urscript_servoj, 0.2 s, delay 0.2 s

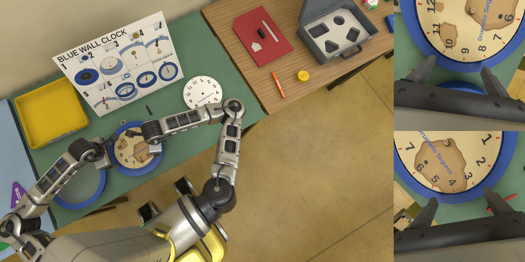R joints 67 49 -67 128 -101 97 13, 347 -146 50, 5 9 -99, 88 -47 0, 89. L joints 81 23 -82 101 -95 90 -25, 409 26 49, -2 -10 -99, -98 20 0, 90. Torso joints 317. Base. Camera 112 -181 961, 19 -14 -97, -59 -81 0
servoj([1.1623, 0.8468, -1.1695, 2.2392, -1.7594, 1.6975, 0.2331]) # right
rq_move(48) # right
servoj([1.4178, 0.4045, -1.4351, 1.7604, -1.6521, 1.5795, -0.4332]) # left
rq_move(47) # left
set_torso([0.317])
set_base([0.000, 0.000, 0.0000])

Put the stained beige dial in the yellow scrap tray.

servoj([1.1317, 0.8395, -1.1944, 2.2282, -1.8064, 1.6713, 0.2263]) # right
servoj([1.3947, 0.3968, -1.4528, 1.7500, -1.6785, 1.5566, -0.4360]) # left
set_base([0.000, 0.000, 0.0001])
